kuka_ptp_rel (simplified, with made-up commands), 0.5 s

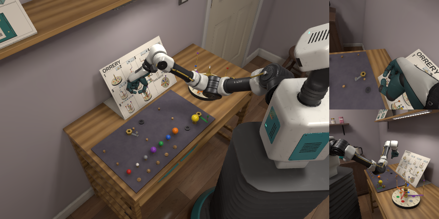R joints 35 34 96 45 -89 13, 563 -367 1004, 0 25 -97, 100 -1 0, 0, tips 18 35 106, 19 56 108, 6 43 74, -10 40 66, -21 39 60. Torso joints 353. Base. Camera 468 540 1902, -3 -67 -75, -100 4 0

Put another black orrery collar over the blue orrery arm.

PTP_REL {A1 -2.21, A2 0.50, A3 -0.86, A4 1.26, A5 2.96, A6 -0.39}
GRIP(21.1)
SET_thumb({thumb_x -1.0, thumb_y -15.7, thumb_z 1.1})
SET_index({index_x -2.9, index_y 20.4, index_z -0.7})
